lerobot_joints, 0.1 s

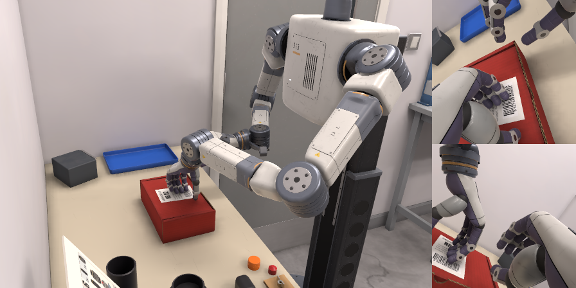R joints -14 39 -54 127 -76 -65 91, 382 -144 152, 74 -4 -67, 67 -3 74, 24, tips 15 27 124, 21 66 125, 4 66 125, -12 67 122, -27 69 110. L joints 47 19 -74 93 59 -60 -8, 440 -65 89, -10 6 -99, -25 96 8, 45, tips 15 -15 124, 21 -76 125, 4 -75 124, -12 -78 121, -27 -81 109. Torso joints 792. Base. Camera 754 904 710, -34 -84 -41, -93 36 4
{"right_j1.pos": -13.8, "right_j2.pos": 39.1, "right_j3.pos": -54.1, "right_j4.pos": 126.8, "right_j5.pos": -76.2, "right_j6.pos": -64.8, "right_j7.pos": 91.1, "right_grip.pos": 25, "right_thumb_x.pos": 14.5, "right_thumb_y.pos": 27.0, "right_thumb_z.pos": 123.9, "right_index_x.pos": 21.2, "right_index_y.pos": 66.0, "right_index_z.pos": 125.0, "right_middle_x.pos": 3.9, "right_middle_y.pos": 66.2, "right_middle_z.pos": 125.2, "right_ring_x.pos": -12.0, "right_ring_y.pos": 66.6, "right_ring_z.pos": 122.0, "right_little_x.pos": -27.5, "right_little_y.pos": 69.0, "right_little_z.pos": 109.5, "left_j1.pos": 47.2, "left_j2.pos": 19.2, "left_j3.pos": -74.0, "left_j4.pos": 93.4, "left_j5.pos": 59.1, "left_j6.pos": -60.2, "left_j7.pos": -7.9, "left_grip.pos": 47, "left_thumb_x.pos": 15.1, "left_thumb_y.pos": -15.5, "left_thumb_z.pos": 124.0, "left_index_x.pos": 21.1, "left_index_y.pos": -76.3, "left_index_z.pos": 125.1, "left_middle_x.pos": 3.9, "left_middle_y.pos": -74.8, "left_middle_z.pos": 123.6, "left_ring_x.pos": -12.2, "left_ring_y.pos": -77.7, "left_ring_z.pos": 121.1, "left_little_x.pos": -27.5, "left_little_y.pos": -80.6, "left_little_z.pos": 109.1, "t1.pos": 791.7, "forward.pos": 0.0, "left.pos": 0.0, "turn_left.pos": 0.0}

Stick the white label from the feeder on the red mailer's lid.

{"right_j1.pos": -13.7, "right_j2.pos": 39.1, "right_j3.pos": -54.0, "right_j4.pos": 126.9, "right_j5.pos": -76.0, "right_j6.pos": -64.7, "right_j7.pos": 91.0, "right_grip.pos": 25, "right_thumb_x.pos": 14.6, "right_thumb_y.pos": 26.8, "right_thumb_z.pos": 123.9, "right_index_x.pos": 21.3, "right_index_y.pos": 66.4, "right_index_z.pos": 125.6, "right_middle_x.pos": 3.9, "right_middle_y.pos": 66.3, "right_middle_z.pos": 125.3, "right_ring_x.pos": -12.0, "right_ring_y.pos": 66.8, "right_ring_z.pos": 122.0, "right_little_x.pos": -27.5, "right_little_y.pos": 69.2, "right_little_z.pos": 109.5, "left_j1.pos": 47.6, "left_j2.pos": 19.1, "left_j3.pos": -74.0, "left_j4.pos": 93.4, "left_j5.pos": 59.4, "left_j6.pos": -61.4, "left_j7.pos": -7.5, "left_grip.pos": 50, "left_thumb_x.pos": 15.3, "left_thumb_y.pos": -16.0, "left_thumb_z.pos": 124.2, "left_index_x.pos": 21.3, "left_index_y.pos": -78.3, "left_index_z.pos": 125.2, "left_middle_x.pos": 3.5, "left_middle_y.pos": -78.3, "left_middle_z.pos": 125.0, "left_ring_x.pos": -12.3, "left_ring_y.pos": -78.7, "left_ring_z.pos": 121.4, "left_little_x.pos": -27.4, "left_little_y.pos": -80.5, "left_little_z.pos": 109.1, "t1.pos": 791.1, "forward.pos": 0.0, "left.pos": 0.0, "turn_left.pos": 0.0}
